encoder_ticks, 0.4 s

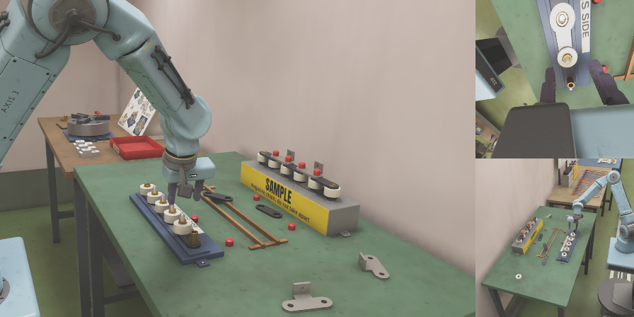R joints 51 34 60 121 -32 47 -82, 469 10 109, 0 28 -96, 100 -3 0, 48. Torso joints 530. Base. Camera 133 -801 454, 50 82 -28, 86 -50 5
2629,2433,2731,3428,1686,2583,1114,48,530,0,0,2048

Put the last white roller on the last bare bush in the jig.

2632,2434,2731,3428,1687,2584,1112,48,530,1,47,2048
